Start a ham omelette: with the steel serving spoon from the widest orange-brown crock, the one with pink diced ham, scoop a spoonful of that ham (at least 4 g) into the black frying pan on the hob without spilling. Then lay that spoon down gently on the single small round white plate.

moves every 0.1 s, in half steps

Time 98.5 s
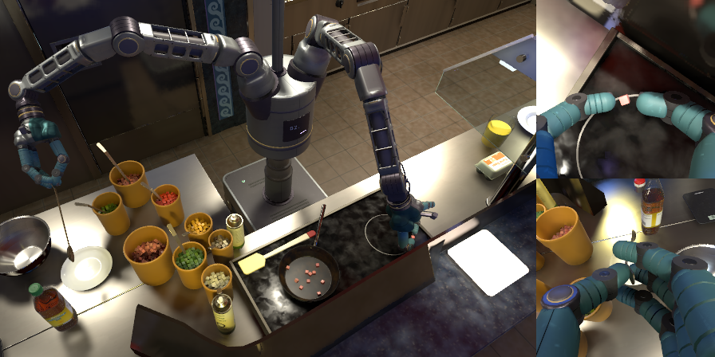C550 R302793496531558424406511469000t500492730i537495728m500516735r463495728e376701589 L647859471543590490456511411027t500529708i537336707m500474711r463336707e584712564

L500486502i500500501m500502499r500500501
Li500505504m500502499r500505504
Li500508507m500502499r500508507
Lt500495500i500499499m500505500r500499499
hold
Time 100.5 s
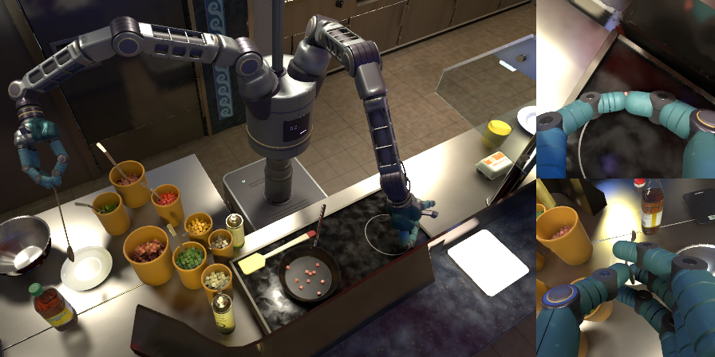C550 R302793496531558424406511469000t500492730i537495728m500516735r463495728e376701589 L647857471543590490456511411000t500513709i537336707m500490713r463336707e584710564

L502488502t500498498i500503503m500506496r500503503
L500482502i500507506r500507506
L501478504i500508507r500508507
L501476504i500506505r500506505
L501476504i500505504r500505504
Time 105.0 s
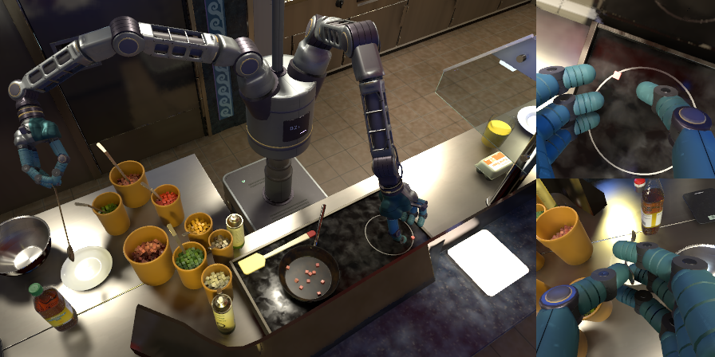C550 R302793496531558424406511469000t500491729i537495728m500515735r463495728e376701589 L637848473539590480436511424074t500545743i537427730m500443726r463424729e581695571

Rm500472485 Lt500576496i500393495m500425522r500390491
Lt500549492i500438476m500458502r500438475
Rt500511494 Lt500531491i500477484m500483498
Lt500519493i500492492r500492493
Lt500510495m500499499
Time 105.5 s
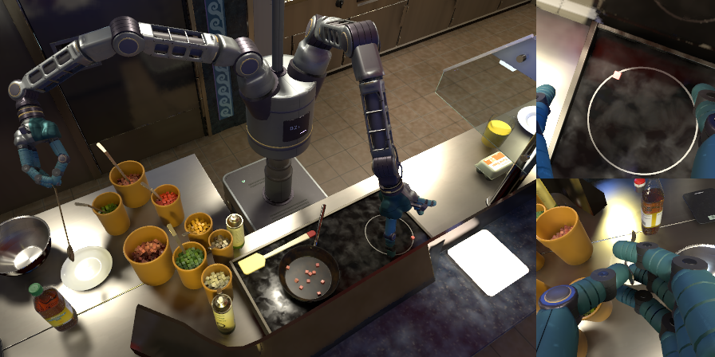C550 R302793496531558424406511469000t500491729i537495728m500515735r463495728e376701589 L637848473539590480436511424202t500616733i537340711m500382735r463337707e581695571

R507490503t500512495 Lt500496498m500507500
R512484500499500496500m500472485 L502496502500502500500t500488499m500513500
R524466500501500494500t500513495m500471485 L502494502t500488499
R537448502504502489500t500514495 L504494501498504502500t500491499m500510499
R554424505508504487500m500470485 L504492499496506503500t500495499m500510499
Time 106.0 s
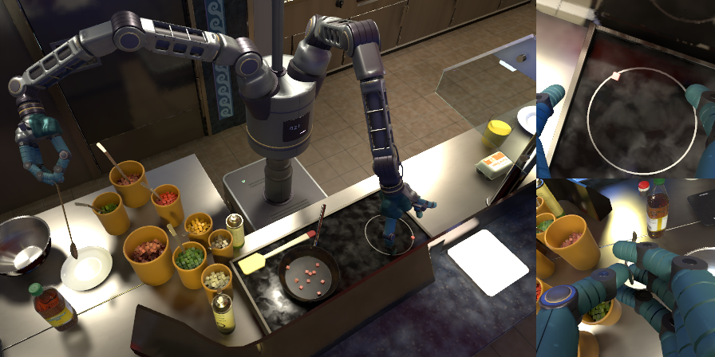C550 R307786496533557425406517471000t500491729i537495728m500515735r463495728e378696589 L637848472538590479434510426176t500603732i537343713m500399735r463336706e582694571

R570410506509504482500 L506492501496506503500t500495500m500511500
R583406500511504480500 L504492501494508503500t500494500m500512500
R594412492510502476500m500469484 L506490499494508503500t500493500m500512500
R607424482510500474500t500514494 L506490497495510505500t500492500m500511500
R617436474511500472500 L506492497495510505500t500492500m500512500
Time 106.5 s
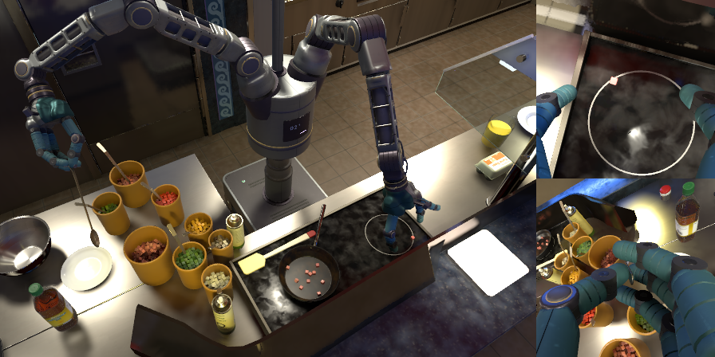C550 R331765493540556428410537478000t500491730i537495728m500515735r463495728e393674590 L638846471534590472428505431149t500594732i537343713m500416735r463336706e586691574

R628446464509498470500 L508492497495512505500t500492500m500512500
R633452459509496470500 L508492497493512505500t500492500m500512500
R637460459509496470500 L508492499493512505500t500491500m500512500
R639464458511496470500 L506494497493514505500t500491500m500512500
R639470460511494472500 L505494495493514505500t500490500m500512500
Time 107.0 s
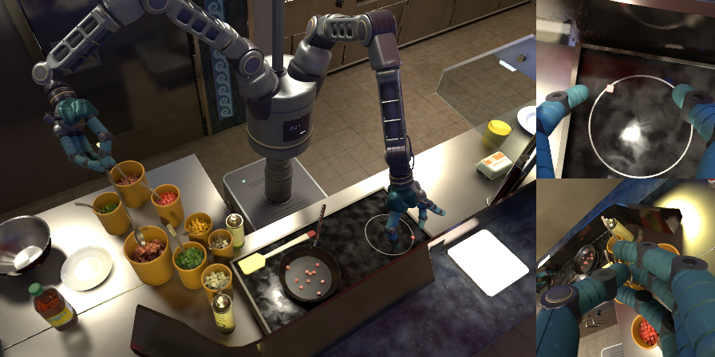C550 R366754482554551433422560483000t500491730i537495728m500515735r463495728e408661589 L639845469526589463420499440119t500582732i537343713m500435735r463336706e595689577

R640478464511494472500 L508496497493514507500t500490500m500512500
R641488470511494472500 L508498497493514507500t500490500m500512500
R644496474511492472500 L510498496493512505500t500490500m500512500
R644500476512492474500 L506500497495508505500t500491500m500505500
R642504474512492474500 L505500495496504503500t500489500m500505500
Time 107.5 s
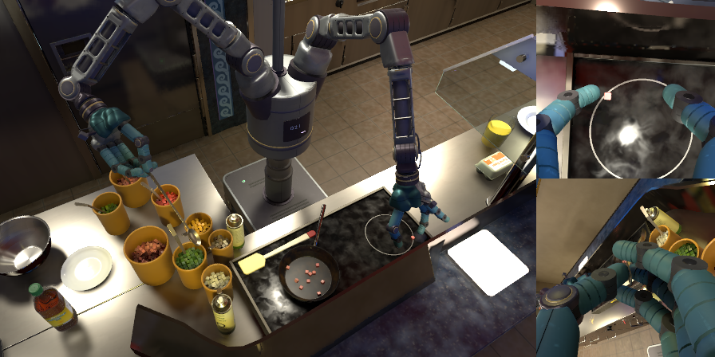C550 R404753474567544440439578488000t500491730i537495728m500515735r463495728e417655588 L641846467519588457415493448091t500569732i537343713m500450735r463336706e606689581

R644504474514492475500 L505500495t500488500
R646506473514492477500 L503500495t500488500m500502500
R644514478515492479500 L504500497t500488500
R643522484515490479500 L506502499t500497499i500493494m500505499r500501501
R638532491515490481500 Lt500490498i500497497m500519496r500506505
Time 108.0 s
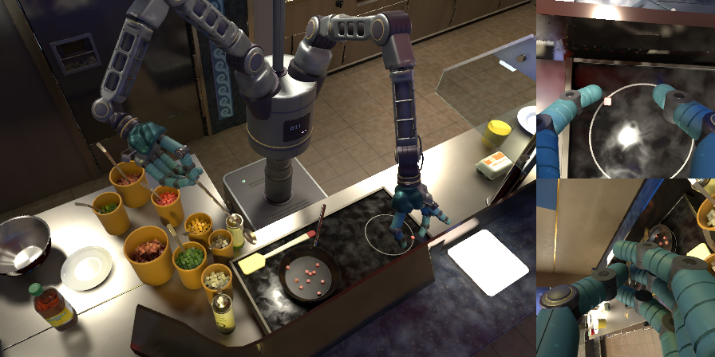C550 R441757468579536451456590495000t500491730i537495728m500515735r463495728e421654584 L642847466519588456415493448072t500555732i537341712m500454734r463336707e608691581

R637540495513488484500e494520466 L502500500t500496500i500493494m500499500r500499500
R636546499514488487500e492524463 Lt500491499i500497497m500507499r500502502
R634550500514488487500 Lt500500501i500494494m500489502r500497498
R636552501514488489500 L502496502
R640552501514488489500 Li500497497r500494495
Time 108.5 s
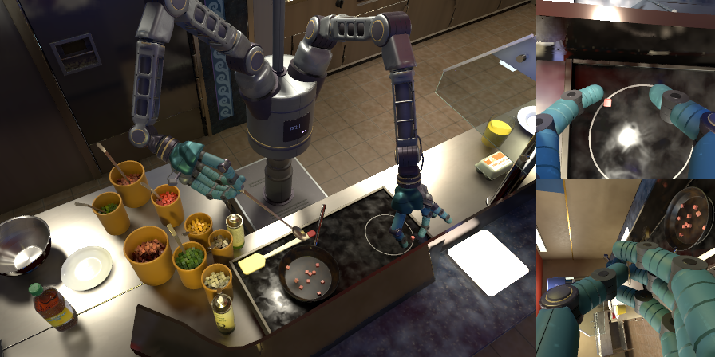C550 R476770467588532464467594503000t500491730i537495728m500515735r463495728e421659575 L642848465519588456415492448068t500550732i537337707m500454734r463339709e608692581

R641552505513488492500 Lr500496496
R639554509511486494500 Lm500499500r500498498
R637556518508486497500
R634556524504488499500
R633556530502488502500
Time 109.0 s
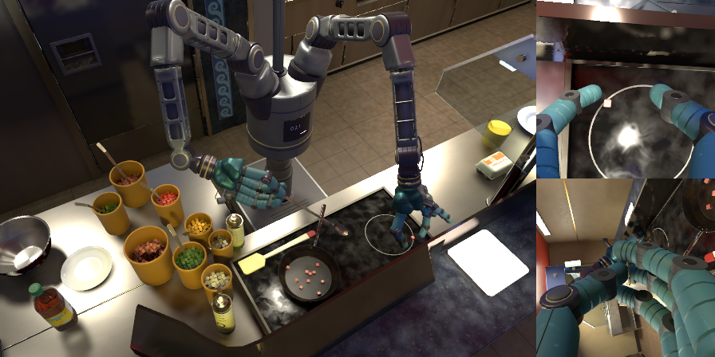C550 R512785471593530477471595507000t500491730i537495728m500515735r463495728e423668560 L642848465519588456415492448070t500550732i537336706m500452734r463335706e608691581

R632554535500488502500
R634554536500488502500e516548438
R634556534500488502500
R631554529500488502500
R626550523500490502500
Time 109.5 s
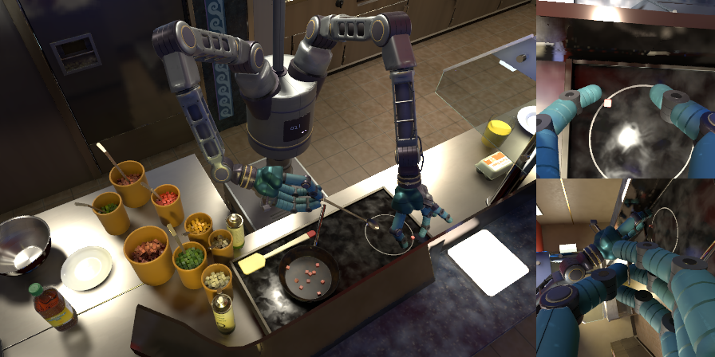C550 R546799479595530489470595504000t500491730i537495728m500515735r463495728e428680545 L642848465519588456415492448070t500550732i537336706m500452734r463335706e608691581

R620544516500494502500
R615538509
R600530503498500502500
R579522499
R556512497
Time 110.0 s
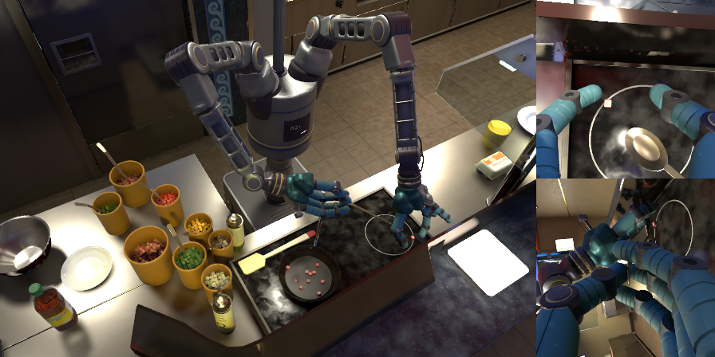C550 R571808480595531492469595503000t500491730i537495728m500515735r463495728e437691532 L643848465519588456415492448070t500550732i537336706m500452734r463335706e608691581

R536508498
R520502501
hold
hold
hold
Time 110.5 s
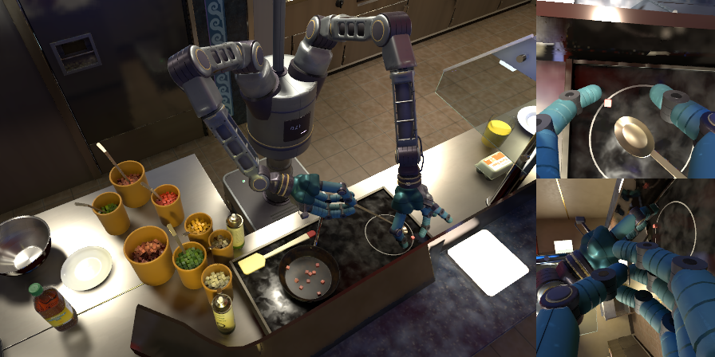C550 R575809479595531491469595503000t500491730i537495728m500515735r463495728e439693530 L643848465519588456415492448070t500550732i537336706m500452734r463335706e608691581

hold
hold
R501498504500500498500
hold
hold
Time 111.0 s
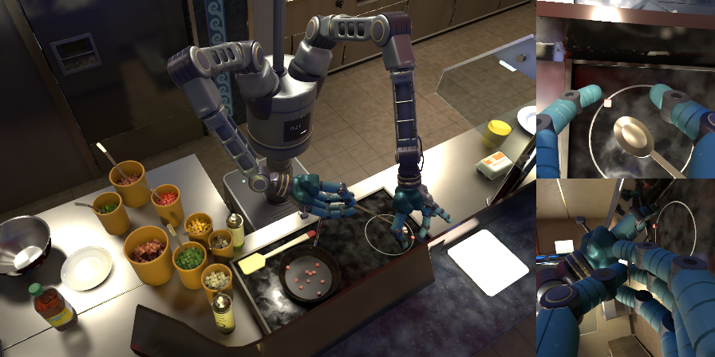C550 R575810479595531491469595503000t500491730i537495728m500515735r463495728e439693530 L642848465519588456415492448070t500550732i537336706m500452734r463335706e608691581

hold
hold
R504496501 L501498504
R506498497500498502500 L499500504
R507504493499498504500 L499504506
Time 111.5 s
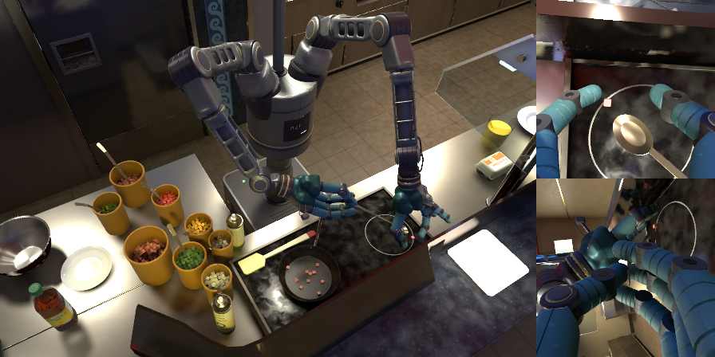C550 R576810479595532492468595503000t500491730i537495728m500515735r463495728e440694530 L642848465519588456415492448070t500550732i537336706m500452734r463335706e608691580

R509506490499500504500 L499504506
R509510490499500504500 L499506508
R509512492499500504500 L497506509
R507514495499500504500 L498510511
R506514497 L497510509
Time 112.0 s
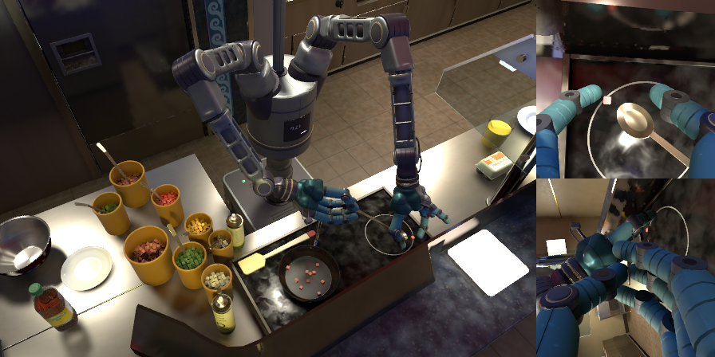C550 R578814476593535492465594502000t500491730i537495728m500515735r463495728e443695528 L642851467519588456415492448070t500550732i537336706m500452734r463335706e607692580

R504512499 L497508509
R502510502 L499504508
R503504504 L499502506
R503502504498502502500 L499500506
L499500504
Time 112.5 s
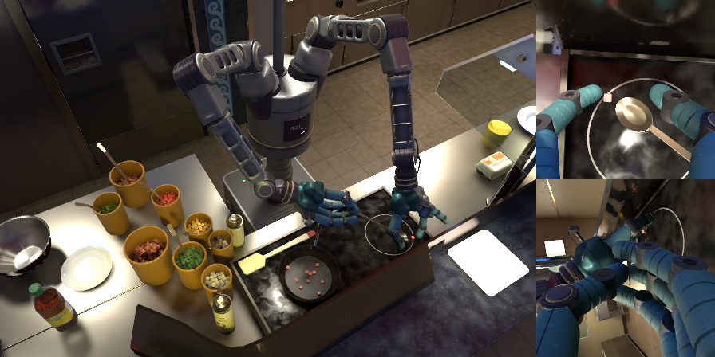C550 R578817475593536491464593502000t500491730i537495728m500515735r463495728e443697527 L641853468519588456415492448070t500550732i537336706m500452734r463335706e606693579

hold
hold
hold
L496496501500498500500
L494496501500496500500
L490494500500496500500
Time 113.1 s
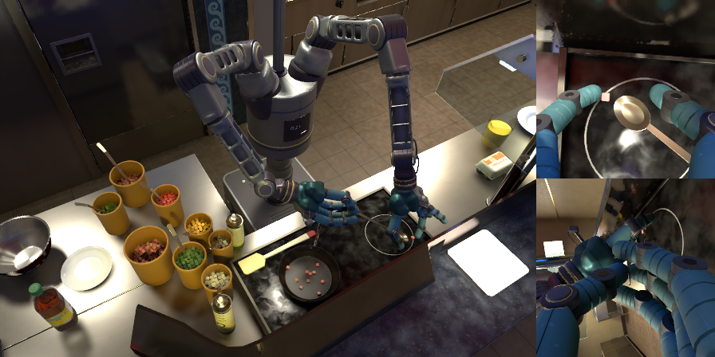C550 R578817475593536491464593502000t500491730i537495728m500515735r463495728e443697527 L640853467519588457416492447070t500550732i537336706m500452734r463335706e604693578

L491496497500494500500
L491496497500494500500
L489496498500494500500
L489496498500494500500
L490496500500494498500e482510489
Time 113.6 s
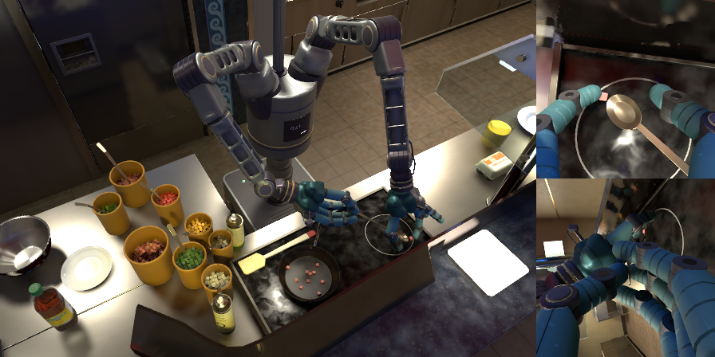C550 R578817475593536491464593502000t500491730i537495728m500515735r463495728e443697527 L638853466521588458419492442070t500550732i537336706m500452734r463335706e599693576

L490496500500494498500e482510489
L488496500500494500500e480510489
L489496498500494500500e482512489
L489496498500494500500
L491494497500494500500m500501500
